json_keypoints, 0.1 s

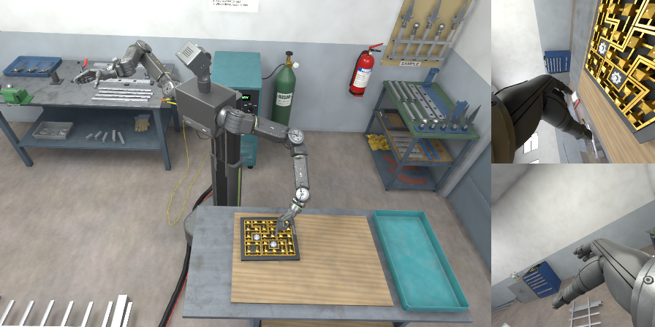R 440 -357 672, 94 24 -24, 28 -95 14, 81, tips 13 -10 103, 18 89 104, 3 90 105, -11 90 102, -24 88 86. L 234 649 153, 52 50 -69, -68 73 1, 52, tips 12 5 105, 12 -83 105, 5 -36 62, -8 -34 55, -18 -33 50. Base. Camera 1022 941 1446, -58 -40 -71, -60 80 4
{"right": {"points": [327.5, -385.7, 700.5, 426.5, -308.9, 665.3, 454.4, -404.6, 679.0], "thumb": [12.5, -10.4, 103.3], "index": [17.8, 89.0, 104.3], "middle": [3.3, 89.6, 105.3], "ring": [-10.6, 89.9, 102.2], "little": [-23.6, 87.9, 85.8]}, "left": {"points": [171.2, 589.2, 236.5, 209.6, 675.0, 153.7, 258.5, 622.4, 153.0], "thumb": [12.1, 4.8, 104.6], "index": [12.5, -83.0, 105.4], "middle": [5.1, -36.4, 61.8], "ring": [-8.4, -34.0, 55.4], "little": [-18.1, -32.8, 50.0]}, "base": [0.0, 0.0, 0.000]}

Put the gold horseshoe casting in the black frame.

{"right": {"points": [326.4, -386.5, 700.4, 425.3, -309.6, 665.4, 453.4, -405.2, 679.0]}, "left": {"points": [124.8, 580.2, 245.9, 152.2, 674.2, 167.9, 208.5, 630.2, 167.3], "thumb": [12.1, 4.7, 104.6], "index": [12.5, -83.0, 105.5], "middle": [5.1, -36.3, 61.1], "ring": [-8.4, -34.2, 55.4], "little": [-17.6, -33.1, 49.8]}}
